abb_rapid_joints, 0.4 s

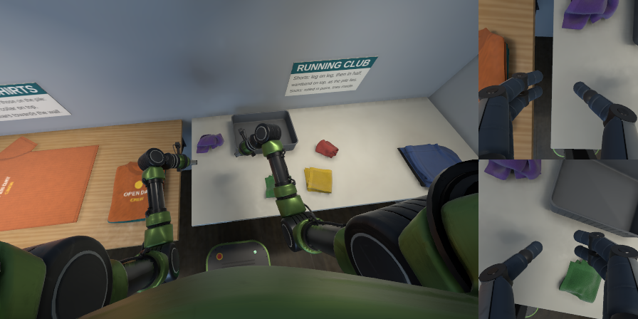R joints -9 6 101 34 -94 72, 567 -94 1056, 44 0 -90, 38 -91 19, 42, tips 0 -30 146, 12 29 147, -12 29 147. L joints 8 0 101 42 -87 73, 545 205 1015, 41 1 -91, -5 -100 -3, 41, tips 0 30 146, 12 -29 147, -12 -29 147. Torso joints 827. Base. Camera 99 -7 1815, 48 -5 -87, -11 -99 0
T_ROB_R: MoveAbsJ [-8.7,6.5,101.4,34.1,-94.2,72.0], vmax, fine, tool0;
T_ROB_R: g_MoveTo 42.1;
T_ROB_R: Set_thumb [0.0,-30.2,145.7];
T_ROB_R: Set_index [11.5,28.8,146.7];
T_ROB_R: Set_middle [-11.5,29.3,146.7];
T_ROB_L: MoveAbsJ [8.1,-0.3,101.1,42.2,-87.1,72.9], vmax, fine, tool0;
T_ROB_L: g_MoveTo 41.2;
T_ROB_L: Set_thumb [0.0,29.6,145.6];
T_ROB_L: Set_index [11.5,-28.8,146.8];
T_ROB_L: Set_middle [-11.5,-28.7,146.6];
Set_torso [827.4];
Set_base [0.0,0.0,0.0];

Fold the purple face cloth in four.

T_ROB_R: MoveAbsJ [-14.7,19.6,88.3,34.5,-85.6,89.9], vmax, fine, tool0;
T_ROB_R: g_MoveTo 41.0;
T_ROB_R: Set_thumb [0.0,-30.0,145.7];
T_ROB_R: Set_index [11.5,28.5,146.7];
T_ROB_R: Set_middle [-11.5,29.0,146.8];
T_ROB_L: MoveAbsJ [6.3,-0.1,105.4,42.7,-83.7,83.4], vmax, fine, tool0;
T_ROB_L: g_MoveTo 41.3;
T_ROB_L: Set_thumb [0.0,29.3,145.6];
T_ROB_L: Set_index [11.5,-29.2,146.8];
T_ROB_L: Set_middle [-11.5,-28.5,146.6];
